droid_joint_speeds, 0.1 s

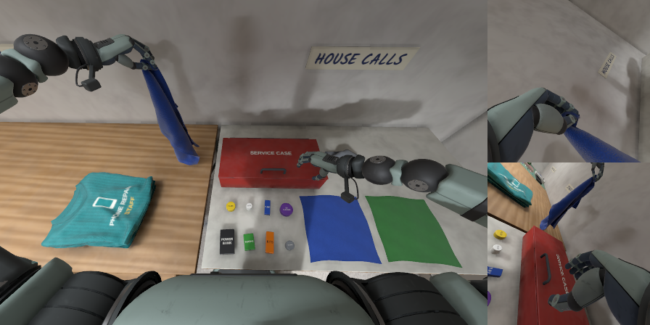R joints 154 78 16 131 23 -2 -89, 428 -219 1032, 18 19 -97, 66 70 26, 52, tips 12 7 104, 18 72 105, 3 72 105, -11 73 102. L joints 149 49 20 82 -19 -32 -56, 614 262 1289, 45 -44 -78, -55 56 -62, 0, tips 11 -40 102, 19 -47 106, 3 -50 106, -11 -41 102. Torso joints 795. Base. Head 0 55. Camera 126 0 1517, 57 0 -82, 0 -100 0

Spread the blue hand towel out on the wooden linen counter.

[0.02, 0.02, -0.01, 0.00, 0.02, 0.00, -0.01, 0.35, 0.000, 0.000, 0.000, 0.000, 0.000, 0.000, 0.000, 0.000, 0.000, 0.000, 0.000, 0.000, 0.44, 0.03, -0.09, 0.48, 0.16, 0.29, 0.06, 1.00, 0.000, 0.000, 0.000, 0.000, 0.000, 0.000, 0.000, 0.000, 0.000, 0.000, 0.000, 0.000, 0.000, 0.000, 0.000, 0.00, 0.00, 0.00]
